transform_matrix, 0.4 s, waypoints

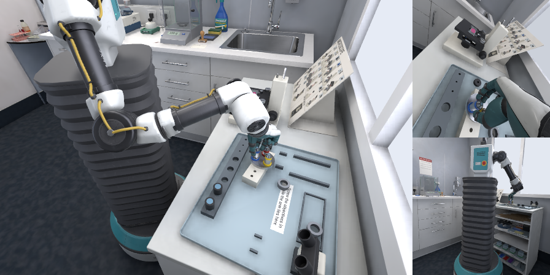R 454 -333 905, 0 -1 -100, 76 65 0, 23, tips 15 27 124, 24 66 126, 6 66 125, -10 41 65, -22 39 59. Base. Camera 224 -801 1382, 11 76 -65, 99 -16 -3
matrix: -0.647 0.763 0.002 0.454 0.763 0.647 -0.009 -0.333 -0.008 -0.004 -1.000 0.905; gripper: 0.023; thumb: 0.015 0.027 0.124; index: 0.024 0.066 0.126; middle: 0.006 0.066 0.125; ring: -0.010 0.041 0.065; little: -0.022 0.039 0.059
base: 0.000 0.000 0.000

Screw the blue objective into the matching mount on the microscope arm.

matrix: -0.992 0.124 0.005 0.456 0.124 0.992 0.006 -0.333 -0.004 0.007 -1.000 0.907; thumb: 0.014 0.027 0.124; little: -0.021 0.039 0.059
